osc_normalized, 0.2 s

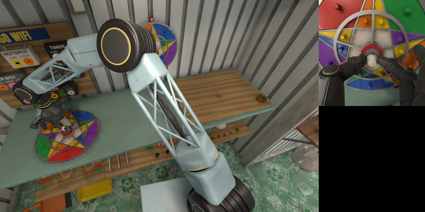R 535 598 67, 0 3 -100, 48 88 3, 19, tips 0 -22 175, 30 95 176, 0 20 177, -30 95 176. Base. Camera 17 189 723, 65 -13 -75, -19 -98 0

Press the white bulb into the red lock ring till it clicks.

[-0.001, 0.002, -0.004, 0.000, 0.000, 0.000, 0.95, 0.000, 0.000, 0.000, 0.000, 0.000, 0.000, 0.000, 0.000, 0.000, 0.000, 0.000, 0.000, 0.000, 0.000, 0.000]
